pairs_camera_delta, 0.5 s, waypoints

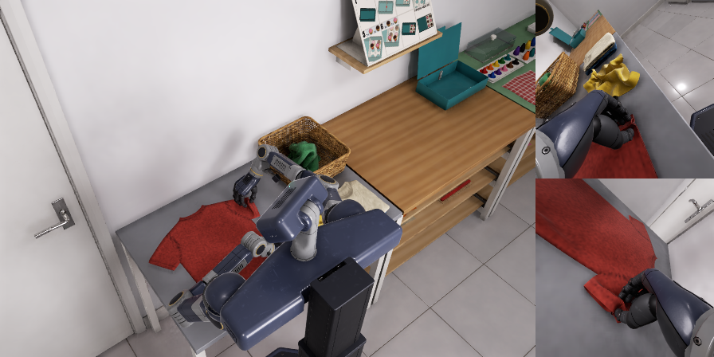R -84 99 2069, 1 68 73, -83 42 -38, 19, tips 14 28 125, 21 61 126, 4 62 125, -12 63 122, -28 65 109. L 51 315 1865, 1 68 73, -77 47 -43, 13, tips 15 -31 124, 21 -59 126, 4 -60 125, -12 -60 122, -28 -62 109. Base. Camera 2389, 0 -69 -73

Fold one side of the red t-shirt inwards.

R: position x=-6 y=+6 z=-2 rotation rx=-0.2 ry=-0.1 rz=+0.0 grip=-19 thumb thumb_x=+1 thumb_y=+10 thumb_z=-1 index index_x=+0 index_y=-11 index_z=+0 middle middle_x=+0 middle_y=-10 middle_z=+0 ring ring_x=+0 ring_y=-12 ring_z=+0 little little_x=+0 little_y=-10 little_z=+0 | L: position x=-5 y=+5 z=+0 rotation rx=-0.1 ry=+0.0 rz=+0.0 grip=-13 thumb thumb_x=+0 thumb_y=-8 thumb_z=+0 index index_x=+0 index_y=+12 index_z=-1 middle middle_x=+0 middle_y=+10 middle_z=+0 ring ring_x=+0 ring_y=+11 ring_z=+0 little little_x=+1 little_y=+10 little_z=+0 | base forward=+0 left=+0 turn_left=+0.0
